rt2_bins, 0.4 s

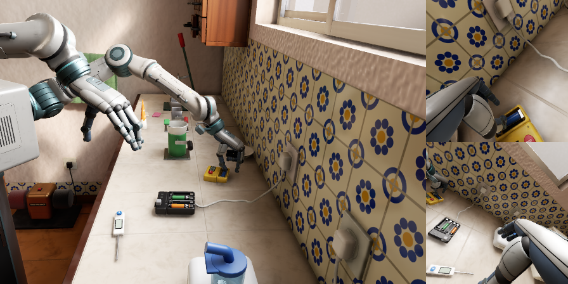R 589 -1 272, 0 0 -100, 94 35 0, 93, tips 15 -10 122, 21 103 119, 4 105 123, -13 105 119, -28 101 98. L 674 427 40, 3 -4 -100, -95 -32 -1, 9, tips 15 -28 122, 15 -68 123, 6 -37 87, -9 -32 78, -18 -32 70. Camera 1059 -454 538, -42 82 -39, 88 48 5

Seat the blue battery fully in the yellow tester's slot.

0 128 128 128 128 128 128 0 128 128 128 128 128 128 128 128 128 128 128 128 128 128 128 126 127 126 128 128 128 225 128 128 128 128 128 128 128 128 128 128 128 128 128 128 128
